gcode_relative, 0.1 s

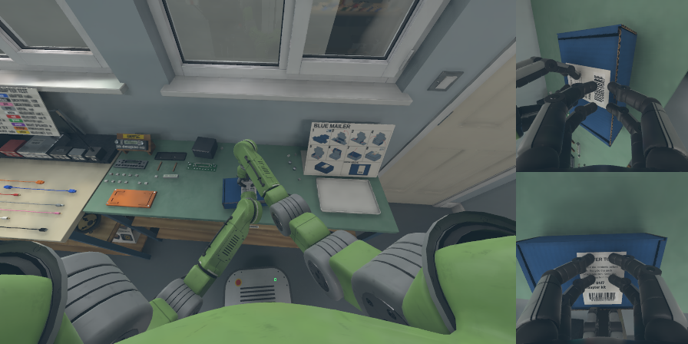R 557 16 86, 2 0 -100, 1 -100 0, 19, tips 19 -18 147, 18 17 147, -18 17 147, -18 -19 147. L 464 16 95, 59 1 -81, -81 -1 -59, 14, tips 19 15 146, 18 -15 147, -18 -15 147, -18 15 147. Base. Camera 100 -4 851, 56 -4 -83, -6 -100 0

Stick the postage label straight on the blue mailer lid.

T1 G91 G1 X0.0 Y0.0 Z0.0 A0.0 B0.0 C0.0 S26.0
T2 G91 G1 X0.0 Y0.0 Z0.0 A0.0 B0.0 C0.0 S14.5
